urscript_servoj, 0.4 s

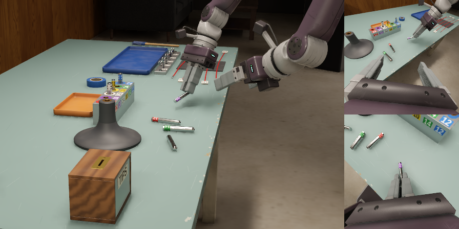R joints 12 52 5 88 -127 -33 -104, 579 -197 872, 30 38 -87, 74 -68 -4, 9. L joints 3 -11 72 98 119 48 15, 449 63 962, 60 -62 -50, -75 -65 -9, 94. Torso joints 690. Camera 482 1337 1296, 9 -95 -31, -100 -10 2
servoj([0.2023, 0.9053, 0.0837, 1.5410, -2.2124, -0.5722, -1.8072]) # right
rq_move(231) # right
servoj([0.0509, -0.1938, 1.2553, 1.7189, 2.0724, 0.8336, 0.2573]) # left
rq_move(0) # left
set_torso([0.690])

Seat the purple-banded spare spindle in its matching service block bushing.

servoj([0.2465, 1.0625, 0.0832, 1.3468, -2.2411, -0.9720, -2.2609]) # right
rq_move(255) # right
